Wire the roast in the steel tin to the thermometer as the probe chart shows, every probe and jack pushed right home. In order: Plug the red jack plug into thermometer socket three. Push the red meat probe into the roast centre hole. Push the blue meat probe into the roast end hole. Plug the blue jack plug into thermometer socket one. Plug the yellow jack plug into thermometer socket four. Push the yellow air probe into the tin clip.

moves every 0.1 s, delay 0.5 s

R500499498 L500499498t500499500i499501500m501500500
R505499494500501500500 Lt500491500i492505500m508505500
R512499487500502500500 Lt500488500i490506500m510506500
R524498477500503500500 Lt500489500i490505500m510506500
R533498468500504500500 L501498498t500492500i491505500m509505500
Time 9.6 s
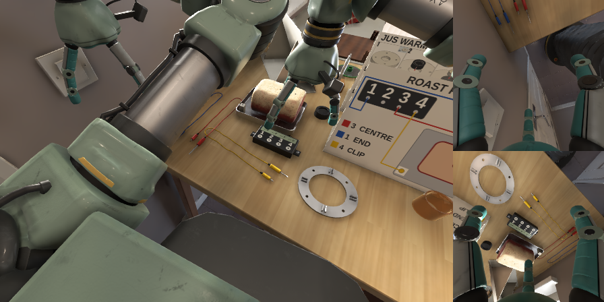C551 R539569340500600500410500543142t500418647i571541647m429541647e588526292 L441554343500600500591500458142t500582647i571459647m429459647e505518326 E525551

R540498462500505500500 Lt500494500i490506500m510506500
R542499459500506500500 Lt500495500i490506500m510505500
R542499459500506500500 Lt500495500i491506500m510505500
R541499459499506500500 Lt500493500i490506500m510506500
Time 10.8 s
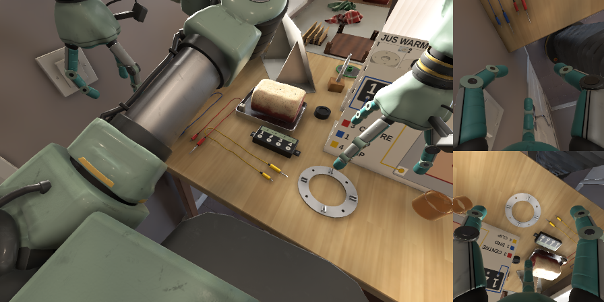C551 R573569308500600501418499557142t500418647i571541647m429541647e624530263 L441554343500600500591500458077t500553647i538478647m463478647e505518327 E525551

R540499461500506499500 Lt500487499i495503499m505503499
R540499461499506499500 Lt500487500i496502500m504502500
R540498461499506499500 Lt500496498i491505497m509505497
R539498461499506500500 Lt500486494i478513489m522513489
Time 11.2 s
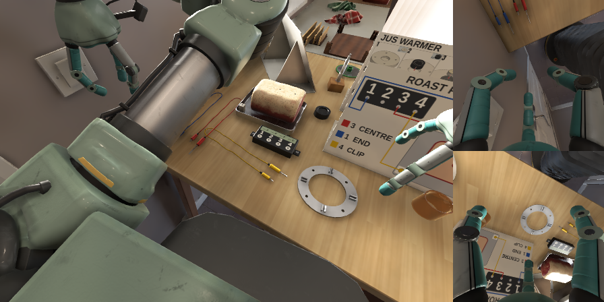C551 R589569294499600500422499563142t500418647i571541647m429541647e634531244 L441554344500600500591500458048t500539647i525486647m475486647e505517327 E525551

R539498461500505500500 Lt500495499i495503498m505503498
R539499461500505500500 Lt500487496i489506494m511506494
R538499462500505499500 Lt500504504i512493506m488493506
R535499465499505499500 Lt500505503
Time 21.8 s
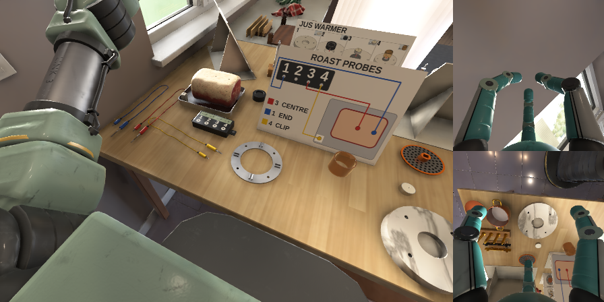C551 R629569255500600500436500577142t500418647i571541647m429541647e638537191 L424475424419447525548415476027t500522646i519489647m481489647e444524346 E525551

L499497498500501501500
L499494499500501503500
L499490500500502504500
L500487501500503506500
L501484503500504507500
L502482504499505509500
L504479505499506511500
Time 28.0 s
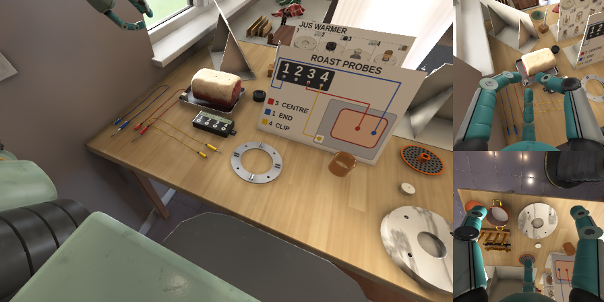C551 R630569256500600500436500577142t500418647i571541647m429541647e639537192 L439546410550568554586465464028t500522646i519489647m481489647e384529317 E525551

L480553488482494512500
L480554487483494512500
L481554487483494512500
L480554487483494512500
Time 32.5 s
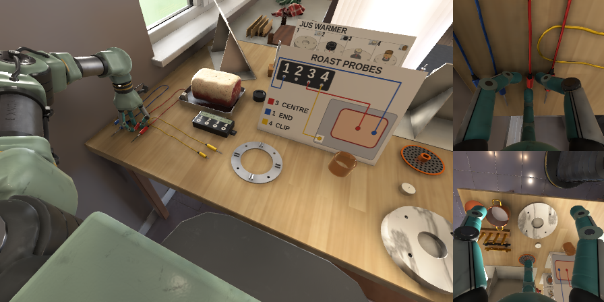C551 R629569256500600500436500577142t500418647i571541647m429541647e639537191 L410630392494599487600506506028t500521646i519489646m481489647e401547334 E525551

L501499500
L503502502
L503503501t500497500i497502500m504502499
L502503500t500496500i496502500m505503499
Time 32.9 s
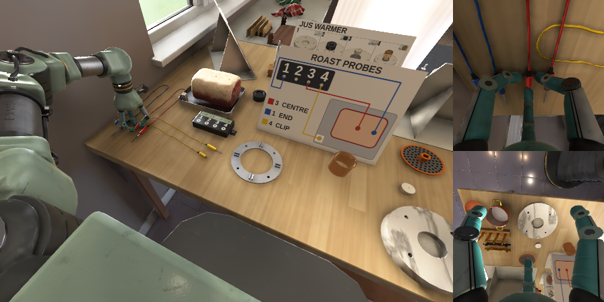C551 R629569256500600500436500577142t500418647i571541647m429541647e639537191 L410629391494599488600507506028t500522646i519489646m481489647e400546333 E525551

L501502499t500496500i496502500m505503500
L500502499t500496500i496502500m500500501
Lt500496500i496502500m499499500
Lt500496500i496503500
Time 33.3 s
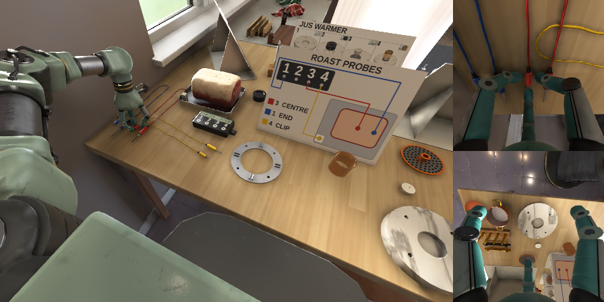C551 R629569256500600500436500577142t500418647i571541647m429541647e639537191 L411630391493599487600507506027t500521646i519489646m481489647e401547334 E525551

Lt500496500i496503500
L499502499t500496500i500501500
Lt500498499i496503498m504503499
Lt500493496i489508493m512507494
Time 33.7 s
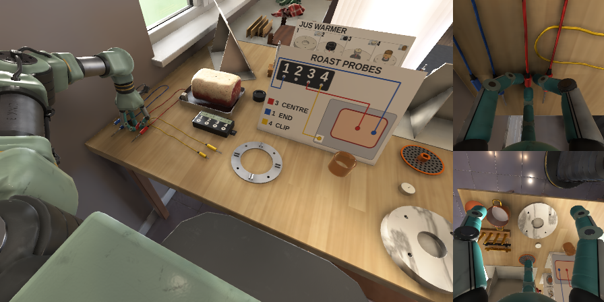C551 R629569256500600500436500577142t500418647i571541647m429541647e639537192 L411630392493599487600508506017t500515646i514492647m484491646e401547335 E525551

Lt500488492i482512488m518511489
L500499499t500487492m518510489
L500496499t500487493i483511489m515508493
L500490499m512506495
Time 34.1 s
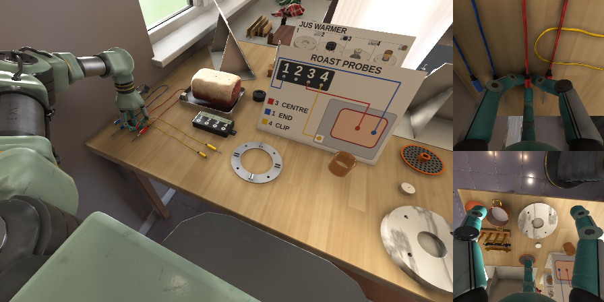C551 R629569256500600500436500577142t500418647i571541647m429541647e639537192 L411630392494599488600507506015t500512647i512492647m483490646e401547334 E525551

L499486499t500487493i485513489m507504497
L500483499t500490495i488511491m508504496
L500483499t500495498i494508495m503501499
L500487498t500498500i498506498m498498502
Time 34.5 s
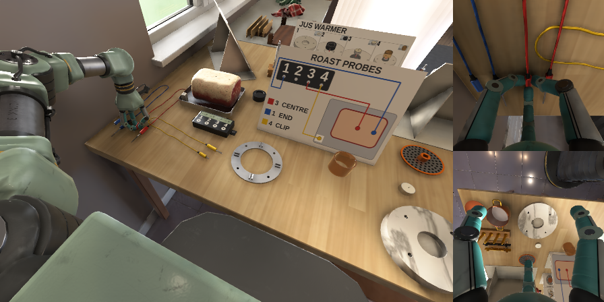C551 R629569256500600500436500577142t500418647i571541647m429541647e639537192 L411630392493599487600508506007t500512645i509492645m491495642e401547334 E525551

hold
hold
Lt500496498i495504497m502501499
Lt500494498i493505497m505502498
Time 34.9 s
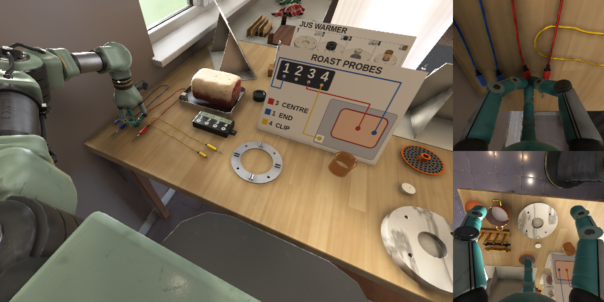C551 R629568256500600500436500577142t500418647i571541647m429541647e639537191 L411625391493599487600507506000t500509644i505493644m494497641e400545333 E525551

L500499499t500499502i501500503m498498504
Lm498498504
Lt500497501i499502502m500499503
Lt500496500i497503500m503502500
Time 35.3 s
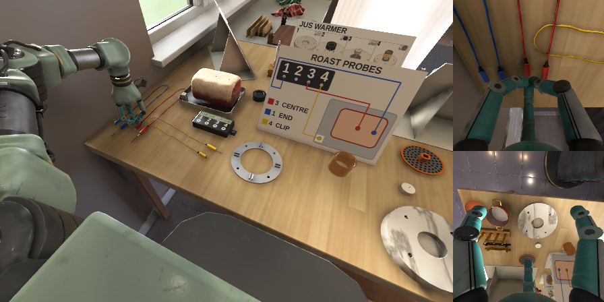C551 R629569256500600500436500577142t500418647i571541647m429541647e639537191 L411624391494599487600507506000t500508645i505496644m491496643e399544333 E525551

Lm505503500
Lm505503500
Li498502499m504502500
Lt500493497i493505496m505503496
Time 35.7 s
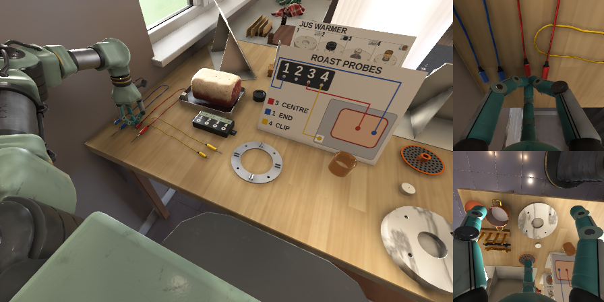C551 R629569256500600500436500577142t500418647i571541647m429541647e639537191 L411624391494599487600507506002t500508647i506495647m490494647e399544333 E525551

Lt500494497i494505496m505503496
L501493498500497500500t500496498i496504497m503502497
L503484498500492500500t500504499i503500499m497498499
L504481498500490500500t500512499i511495499m491495499
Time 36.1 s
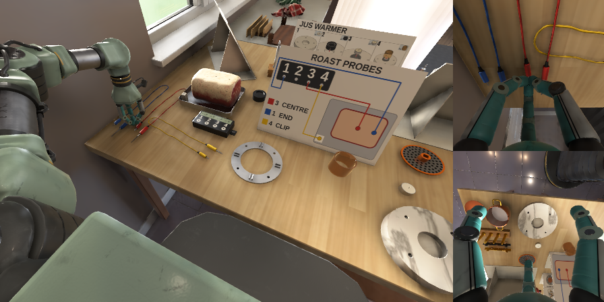C551 R629569256500600500436500577142t500418647i571541647m429541647e639537191 L411624391494599487600507506000t500507648i506495648m492496648e400544333 E525551

L504485499500492500500t500514499i513494499m489494500
L502492499
L501496499500498500500
Lt500502500
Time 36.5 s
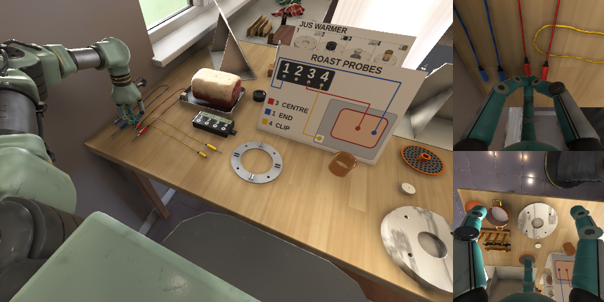C551 R629569256500600500436500577142t500418647i571541647m429541647e639537191 L411622391494599487599507510000t500508648i506495647m492495647e399543333 E525551

hold
hold
L498504499
L497511499501499500500
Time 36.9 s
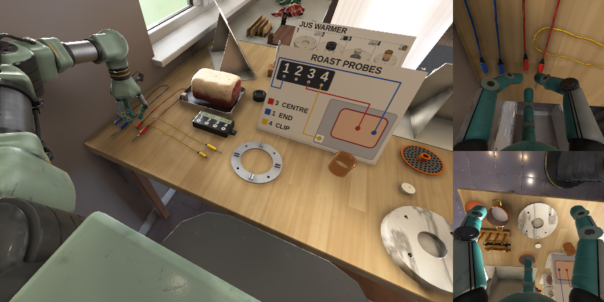C551 R629569256500600500436500577142t500418647i571541647m429541647e639537191 L412618391495599487598507518026t500521647i518490646m481490647e399542333 E525551

L496519499
L496522499500499499500
L497519499500499499500
L499513500
L501508502
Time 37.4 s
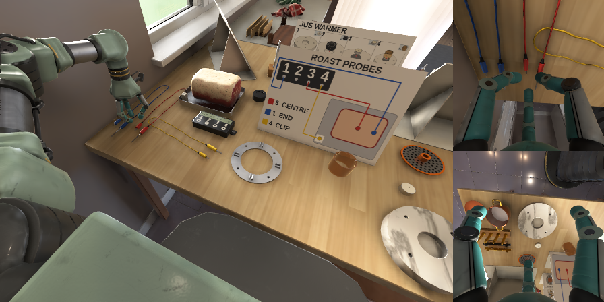C551 R629569256500600500436500577142t500418647i571541647m429541647e639537191 L412619391495599487598507518028t500522647i519489646m481489647e399542333 E525551

L501505503
L501504502
L501503501t500496500i497501500m504502500
L501503500t500495500i496502500m505502500
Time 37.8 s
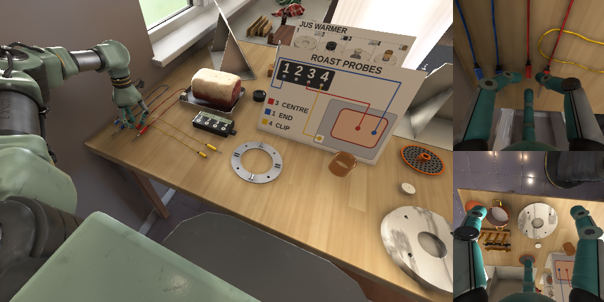C551 R629569256500600500436500577142t500418647i571541647m429541647e639537191 L411627391496599487598507520028t500522647i519489646m481489647e400546333 E525551

L500502499t500495500m505503500
L500502499t500495500i496502500m501500500
L500503499t500495500i496502500
Lt500495500i496502500
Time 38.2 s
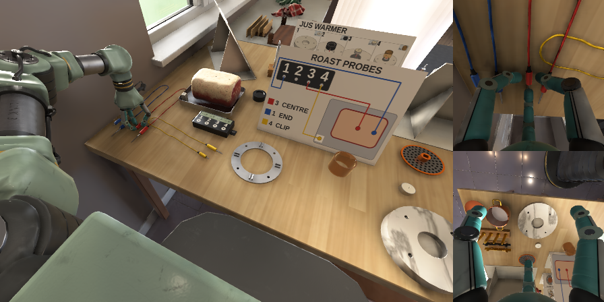C551 R629569256500600500436500577142t500418647i571541647m429541647e639537191 L411630393496599487598507520028t500522647i519489646m481489647e402548335 E525551

Lt500499500i496502500
Lt500497498i497502498m504503498
Lt500492495i490506494m511508494
Lt500486493i484510490m518511490
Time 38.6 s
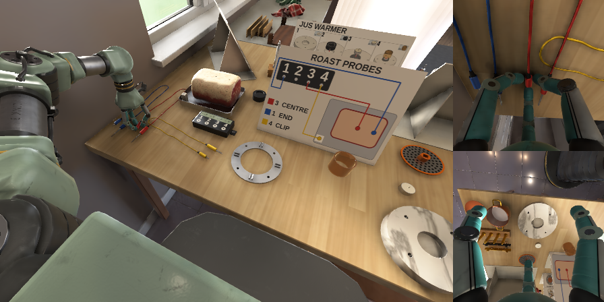C551 R629569256500600500436500577142t500418647i571541647m429541647e639537192 L411630393496599487598507520018t500515647i514492646m484490647e403548336 E525551

Lt500486493i483511489m520512489
L499499499t500486493m517510491
L499496500
L499491500m514509493
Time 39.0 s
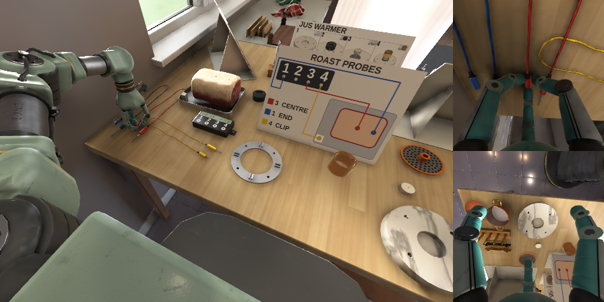C551 R630569256500600500436500577142t500418647i571541647m429541647e639537192 L411630393496599487598507520014t500513646i512493646m484490646e403548336 E525551

L499487499t500489494i488512491m505503498
L499483498t500494497i493507495m503502499
L500482498
L500487498t500496498i496506497m501500500
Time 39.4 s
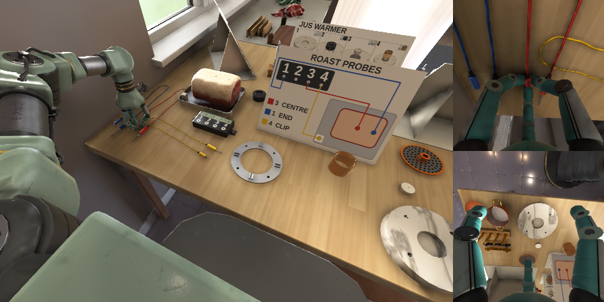C551 R630569256500600500436500577142t500418647i571541647m429541647e639537192 L411630393496599487598507520007t500511646i509492645m491495643e403548335 E525551

Lt500498499i497505498m499499501
L500498499
Lt500497499
hold
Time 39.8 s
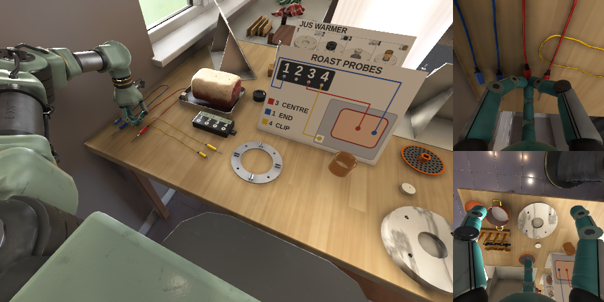C551 R629568256500600500436500577142t500418647i571541647m429541647e639537191 L411625393496599487598506520001t500508644i507493644m494497642e401545334 E525551

hold
L501492498500501500500t500498499i498503498m499499501
L503486497500502500500t500504500i503500500m495497502
L511483492500506500500t500511501i510497501m490494503
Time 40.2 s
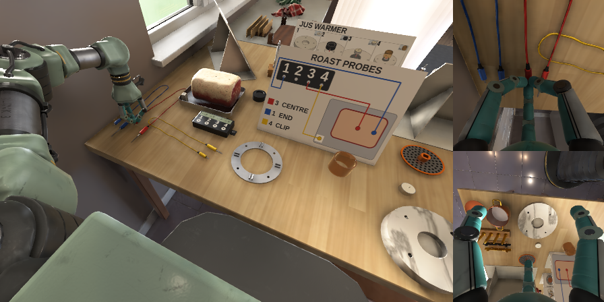C551 R629569256500600500436500577142t500418647i571541647m429541647e639537191 L411624393496599487598506520002t500509645i507494645m493496643e401545334 E525551

L518485487500509501500t500513502i511495502m490494503
L519490487500509501500
L514495490500507501500m496498501
L507498494t500501500
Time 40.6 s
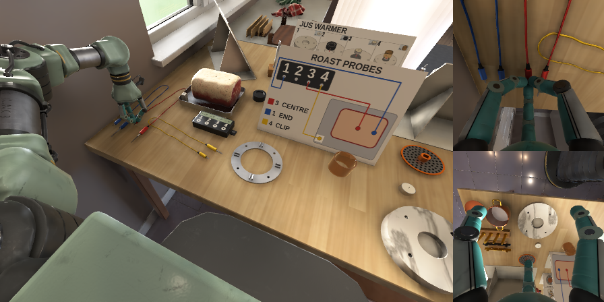C551 R629568256500600500436500577142t500418647i571541647m429541647e639537191 L412622393496599487598506519003t500509645i508494645m492495644e400544334 E525551

hold
Li501500500
hold
hold
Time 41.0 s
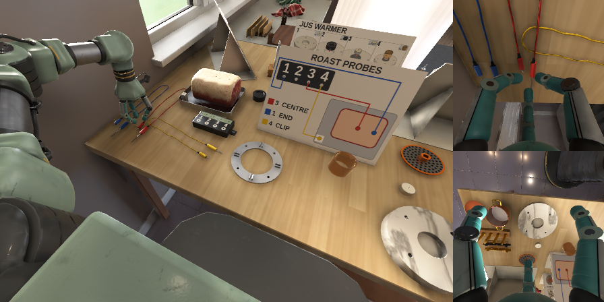C551 R629569256500600500436500577142t500418647i571541647m429541647e639537191 L418618389493599488599508508026t500522647i518489646m482489646e398541332 E525551

L497503500500498499500
L493507502500495499500
L489512504500492500500
L487515505500491500500
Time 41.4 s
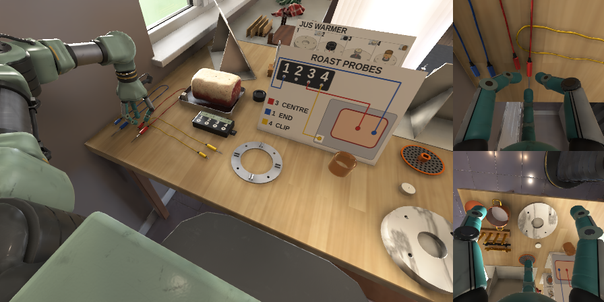C551 R629569256500600500436500577142t500418647i571541647m429541647e639537191 L419618388493599488599508507028t500522647i519489646m481489646e398541332 E525551

L488516505500491500500
L491515504500493499500
L495512503
L498509501
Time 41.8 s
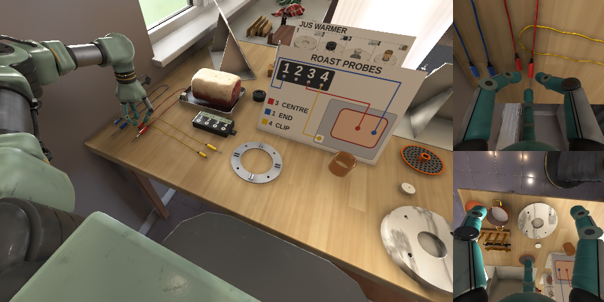C551 R629569256500600500436500577142t500418647i571541647m429541647e639537191 L416621389495599487599507512028t500522647i519489646m481489646e398543332 E525551

L501506502
L501505503
L501504503
L501503501t500496500i497502500m503502500
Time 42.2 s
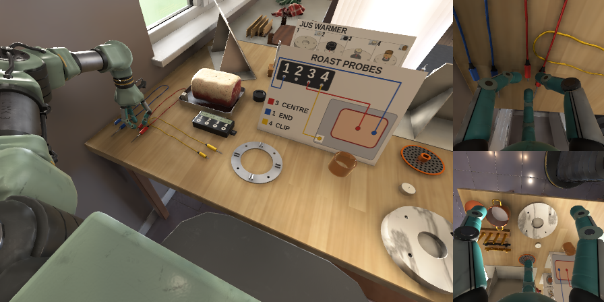C551 R629569256500600500436500577142t500418647i571541647m429541647e639537191 L413627391496599486597507522028t500522647i519489646m481489646e401546334 E525551

L500503500t500495500i496502500m504502500
L500502499t500495500i496502500m504502500
L500502499t500495500i496502500m504503500
L500503499t500499500i496502500m501500500
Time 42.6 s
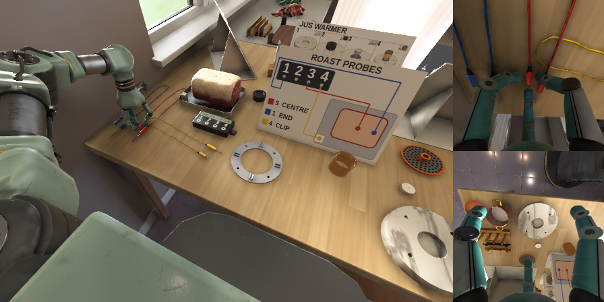C551 R629569256500600500436500577142t500418647i571541647m429541647e639537191 L413630393497599486597506521028t500522647i519489646m481489646e403548335 E525551

Li496502500
Li496503500m499500500
Lt500501500i496503500
Li495503500
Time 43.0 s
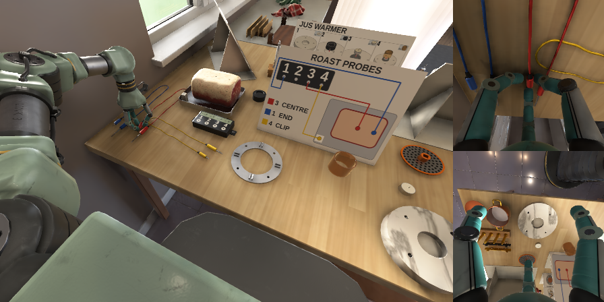C551 R629569256500600500436500577142t500418647i571541647m429541647e639537192 L413630393497599486597506522020t500517647i515491647m483490647e403549336 E525551

L499503499t500497499i496502498m504503499
Lt500490496i490506494m512507495
L499500499t500485493i484509489m519511490
L499497499t500485492i484510488m520511489e502496502
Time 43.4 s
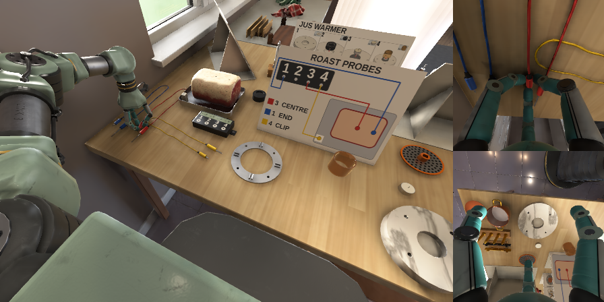C551 R630569256500600500436500577142t500418647i571541647m429541647e639537192 L413630393496599486597506522016t500516647i510494647m483490646e403549336 E525551

L499492500t500485492i484511488m517510490
L500486499i486514489m508505496
L500482498i489514491
L500482498
L499488498i490515490
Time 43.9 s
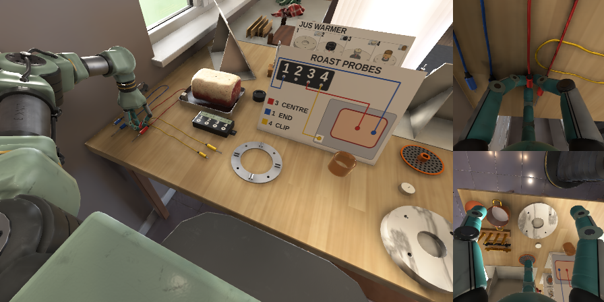C551 R629569256500600500436500577142t500418647i571541647m429541647e639537192 L413630393496599486597507522009t500514646i508493646m488493644e403548336 E525551

L500494499500499500500
L500498499i490517489
hold
hold
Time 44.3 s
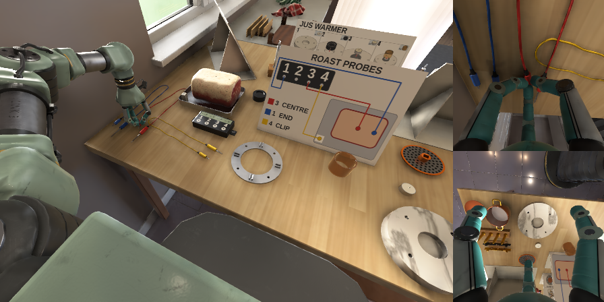C551 R629569256500600500436500577142t500418647i571541647m429541647e639537191 L413626393496599486597506521004t500512645i504493645m492495643e402545335 E525551

Li491518489m506503497
L500500498
L499505498501500501500
L499509498t500488494i493516491m508504495
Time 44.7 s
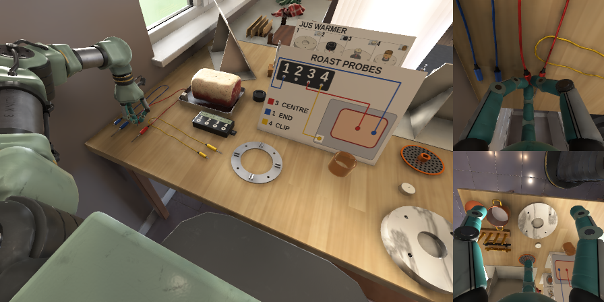C551 R629569256500600500436500577142t500418647i571541647m429541647e639537191 L413624393497599486597506522003t500512645i505494645m492495643e402545335 E525551

L499511499t500491496i495513494m504502497
L500509499i495514494m503501498
L500506499
L500503499t500494497i496506496m501500499
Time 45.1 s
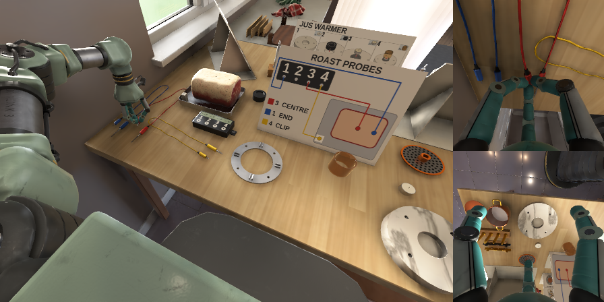C551 R629569256500600500436500577142t500418647i571541647m429541647e639537191 L413624393497599486597506522003t500512645i505494645m492496643e402545335 E525551

L500501499t500499499i499500499m500500501
Lt500501500i500499500m498499501
Lt500504501i502498500m497498501
Lt500505501i503498500m496498500
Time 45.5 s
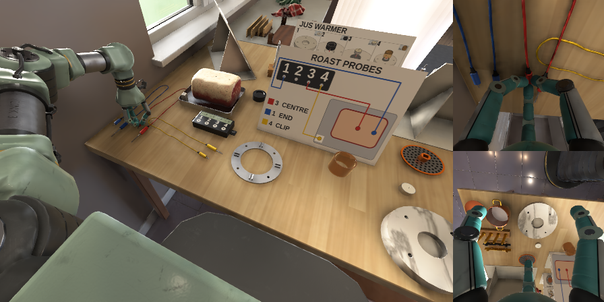C551 R629569256500600500436500577142t500418647i571541647m429541647e639537191 L413629393496599487597507522003t500513645i507495645m493496642e403547335 E525551

Lt500507501i509495501m494496501
Li509496501m494496502
Li508497501m494496503
Lt500502500m495497502
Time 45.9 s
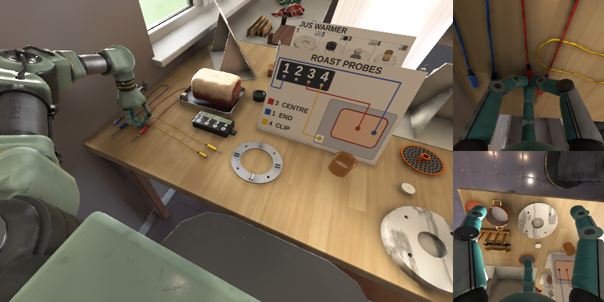C551 R629569256500600500436500577142t500418647i571541647m429541647e639537191 L413629393496599487597507522005t500513645i507495645m492496643e403547335 E525551

hold
Li501499500m498499501
hold
hold
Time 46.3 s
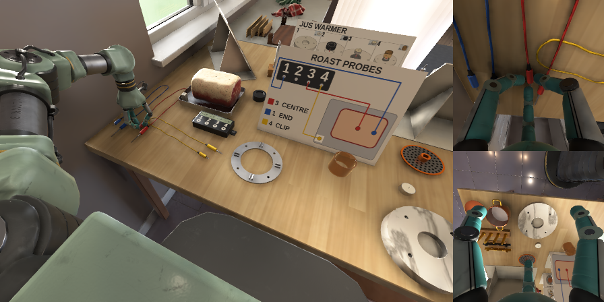C551 R629569256500600500436500577142t500418647i571541647m429541647e639537191 L413629393496599487597507522020t500520646i515490646m486492644e403547335 E525551

Lm499500500
L500496499
L500490499
L500482499
L500474498
L500474498
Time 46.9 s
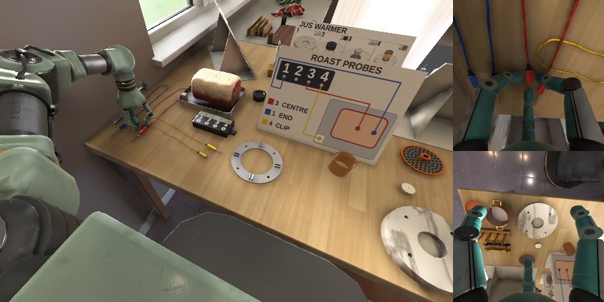C551 R629569256500600500436500577142t500418647i571541647m429541647e639537191 L413629393496599487597507522027t500521646i518489646m481489646e403547335 E525551

L500482498
hold
L500498499
hold
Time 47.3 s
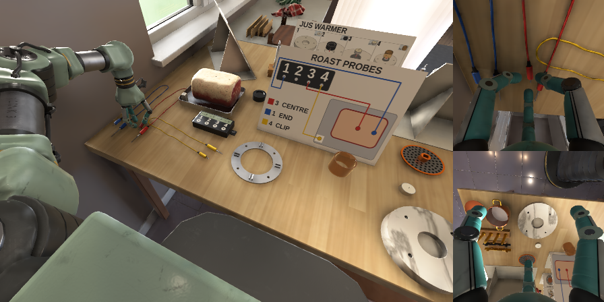C551 R629569256500600500436500577142t500418647i571541647m429541647e639537191 L413624393496599487597507522027t500521646i519489646m481489646e402545334 E525551

hold
L501504500500498500500
L501509501500496500500
L502515502500494500500
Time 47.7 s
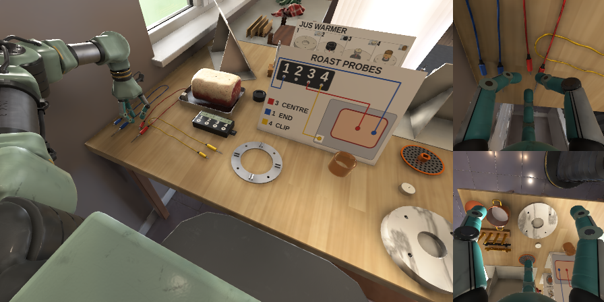C551 R629569256500600500436500577142t500418647i571541647m429541647e639537191 L413620393496599487597507522027t500521646i519489646m481489646e401543334 E525551

L502518502500493500500
L502516502
L501511501
L500506501
